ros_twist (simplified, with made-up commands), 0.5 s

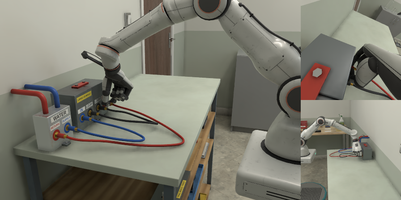R 785 -74 41, 23 18 -96, 5 -98 -17, 0, tips 20 52 153, 26 80 156, 9 64 89, -15 60 79, -31 59 72. Base. Camera 95 817 442, 45 -83 -32, -88 -47 -2

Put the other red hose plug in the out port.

twist: {linear: {x: -0.011, y: -0.001, z: -0.004}, angular: {x: 0.00, y: 0.00, z: 0.13}}
gripper: {position: 0.003}
thumb: {thumb_x: -0.018, thumb_y: -0.060, thumb_z: 0.031}
index: {index_x: -0.013, index_y: 0.059, index_z: 0.033}
middle: {middle_x: 0.000, middle_y: 0.000, middle_z: 0.000}
ring: {ring_x: 0.000, ring_y: 0.000, ring_z: 0.000}
little: {little_x: 0.000, little_y: 0.000, little_z: 0.000}
cmd_vel: {linear: {x: 0.000, y: 0.000}, angular: {z: 0.000}}
